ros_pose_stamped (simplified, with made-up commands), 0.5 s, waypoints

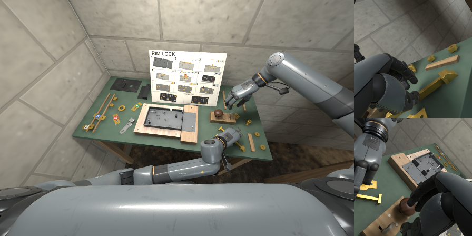R 499 -297 983, 1 1 -100, -17 99 1, 30, tips 17 23 124, 26 70 124, 6 70 125, -13 40 67. L 360 -288 874, 28 -36 -89, -51 72 -46, 15, tips 19 -48 120, 27 -80 124, 6 -80 124, -13 -38 60. Base. Camera 120 -1 1452, 55 -1 -84, -1 -100 0
right_pose: {position: {x: 0.4988, y: -0.2972, z: 0.9829}, orientation: {x: -0.084, y: 0.996, z: 0.004, w: 0.007}}
right_gripper: {position: 0.0305}
right_thumb: {thumb_x: 0.0169, thumb_y: 0.0232, thumb_z: 0.1236}
right_index: {index_x: 0.0256, index_y: 0.0700, index_z: 0.1245}
right_middle: {middle_x: 0.0056, middle_y: 0.0703, middle_z: 0.1249}
right_ring: {ring_x: -0.0131, ring_y: 0.0401, ring_z: 0.0666}
left_pose: {position: {x: 0.3598, y: -0.2878, z: 0.8742}, orientation: {x: -0.298, y: 0.925, z: -0.221, w: 0.081}}
left_gripper: {position: 0.0154}
left_thumb: {thumb_x: 0.0186, thumb_y: -0.0478, thumb_z: 0.1200}
left_index: {index_x: 0.0266, index_y: -0.0799, index_z: 0.1245}
left_middle: {middle_x: 0.0056, middle_y: -0.0797, middle_z: 0.1243}
left_ring: {ring_x: -0.0130, ring_y: -0.0377, ring_z: 0.0595}
base: {forward: 0.0000, left: 0.0000, turn_left: 0.000}

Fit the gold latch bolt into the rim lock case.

right_pose: {position: {x: 0.4990, y: -0.2976, z: 0.9827}, orientation: {x: -0.084, y: 0.996, z: 0.004, w: 0.007}}
right_thumb: {thumb_x: 0.0167, thumb_y: 0.0226, thumb_z: 0.1233}
right_index: {index_x: 0.0260, index_y: 0.0707, index_z: 0.1243}
right_middle: {middle_x: 0.0056, middle_y: 0.0708, middle_z: 0.1248}
right_ring: {ring_x: -0.0130, ring_y: 0.0401, ring_z: 0.0667}
left_pose: {position: {x: 0.3600, y: -0.2873, z: 0.8589}, orientation: {x: -0.298, y: 0.925, z: -0.221, w: 0.081}}
left_thumb: {thumb_x: 0.0192, thumb_y: -0.0458, thumb_z: 0.1211}
left_index: {index_x: 0.0262, index_y: -0.0764, index_z: 0.1244}
left_middle: {middle_x: 0.0056, middle_y: -0.0756, middle_z: 0.1243}
left_ring: {ring_x: -0.0131, ring_y: -0.0381, ring_z: 0.0600}
base: {forward: -0.0001, left: 0.0000, turn_left: 0.000}
